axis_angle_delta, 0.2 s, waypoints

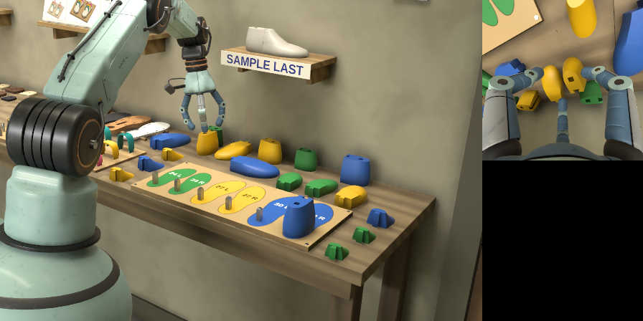R 585 184 88, 0 -19 -98, 79 60 -12, 67, tips 0 -41 146, 36 20 146, -36 21 146. Base. Camera -596 -747 552, 77 53 -35, 57 -82 3

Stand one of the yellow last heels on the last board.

position: 2.1 0.5 -0.9; rotation: -0.24 -0.01 0.97 4.6; gripper: 6.7; thumb: 0.0 0.0 0.0; index: 0.0 0.0 0.0; middle: 0.0 0.0 0.0
base: 0.0 0.0 0.0
